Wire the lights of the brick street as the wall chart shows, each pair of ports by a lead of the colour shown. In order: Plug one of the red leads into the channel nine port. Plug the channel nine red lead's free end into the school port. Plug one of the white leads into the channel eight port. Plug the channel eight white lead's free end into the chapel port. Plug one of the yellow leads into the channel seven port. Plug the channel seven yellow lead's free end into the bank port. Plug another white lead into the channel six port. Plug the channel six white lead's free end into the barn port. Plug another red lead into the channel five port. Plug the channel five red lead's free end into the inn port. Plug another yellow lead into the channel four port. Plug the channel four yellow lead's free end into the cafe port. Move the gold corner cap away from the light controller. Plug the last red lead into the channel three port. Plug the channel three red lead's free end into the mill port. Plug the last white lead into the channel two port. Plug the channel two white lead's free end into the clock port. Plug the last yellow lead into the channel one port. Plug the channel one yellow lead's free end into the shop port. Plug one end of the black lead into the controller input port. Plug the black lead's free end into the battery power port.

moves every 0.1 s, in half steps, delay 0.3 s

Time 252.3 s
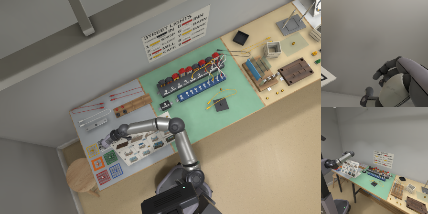C574 R378843295433571520449476417011t515523591i514555592m506537563r492534556e490802310

B551509520
B558511523
B561511525
B560511524
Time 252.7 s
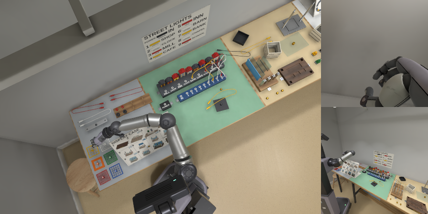C574 R363843298432571518453476415011t515523591i514555592m506537563r492534556e477802316

B556510523
B550509520
B541507516
B529505511
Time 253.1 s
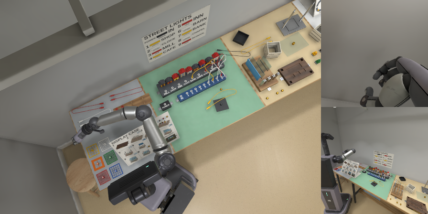C574 R336843301431572513458476412011t515523591i514555592m506537563r492534556e447802327

B515502506
hold
hold
hold
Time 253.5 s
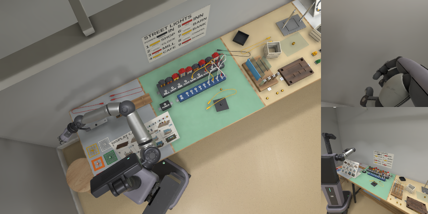C574 R315844302431572510462476410011t515523591i514555592m506537563r492534556e425802334

hold
hold
hold
hold
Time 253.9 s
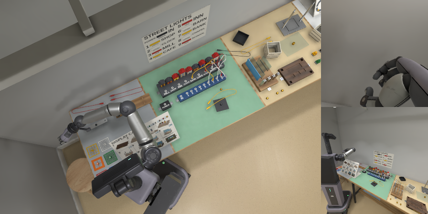C574 R316843302431571510463476410011t515523591i514555592m506537563r492534556e424802334

hold
R504502500498504496500
R506508506496512490500
R513516517493524480500
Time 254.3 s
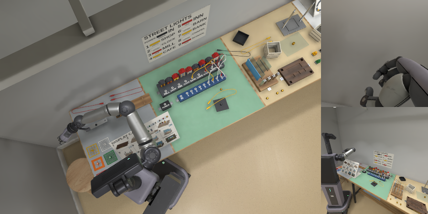C574 R315843302431571510463476410011t515523591i514555592m506537563r492534556e423802334

R519524527487534471500
R524530535482546463500
R528534545478554459500
R532536548474558459500
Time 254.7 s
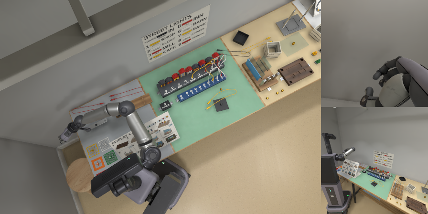C574 R316845304437576513454477414011t515523591i514555592m506537563r492534556e424799333

R534538550472560461500
R534538550470560465500
R534538550468560466500
R532538550467560470500
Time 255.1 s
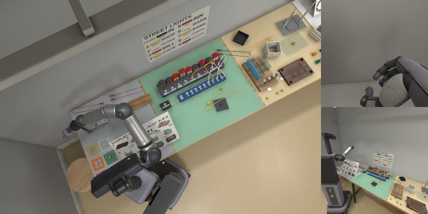C574 R322852312461590517427480435011t515523591i514555592m506537563r492534556e423789327

R532538550465562474500
R534540550463564478500
R534540550463564482500
R534540550463564486500
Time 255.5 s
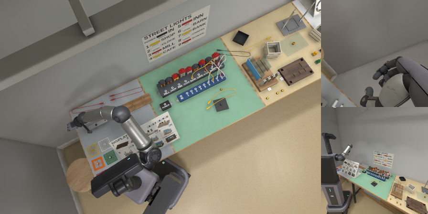C574 R328859320483598509406487467011t515523591i514555592m506537563r492534556e421783322

R536540550464564490500
R536540550464566494500
R536542550464566498500
R536542548466566502500
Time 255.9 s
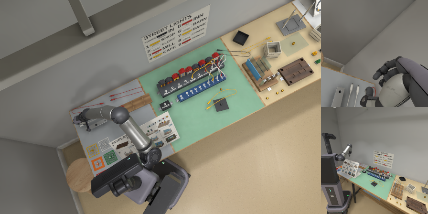C574 R333866328493599491400494506011t515523591i514555592m506537563r492534556e420782320

R536542548468568507500
R536540548470568509500
R538540548471568513500
R538540548473568517500
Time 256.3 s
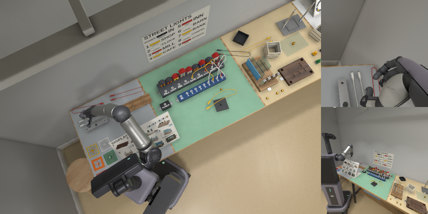C574 R339872336488596474410500543011t515523591i514555592m506537563r492534556e421784322

R538542548477568519500
R540544550481568521500
R542548554485566521500
R547556564491556520500
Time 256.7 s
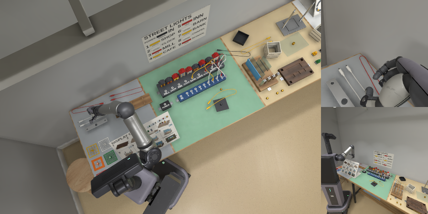C574 R344879345469589467433504574011t515523591i514555592m506537563r492534556e426788328

R555564575497546518500
R562574589501530512500
R569580599506518506500
R573586606508508500500
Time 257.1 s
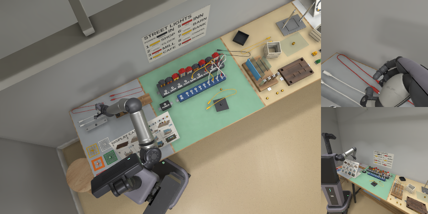C574 R349886353450582473459505591011t515523591i514555592m506537563r492534556e434797336

R575588608508504498500
R573586604
R568578595
R557560575
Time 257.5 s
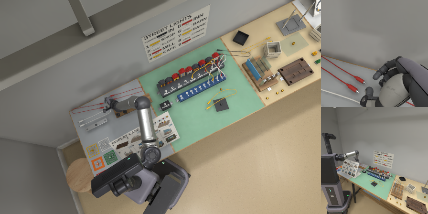C574 R361901371443580482472502596011t515523591i514555592m506537563r492534556e443812343

R542542552502500498500
R525522529
hold
hold
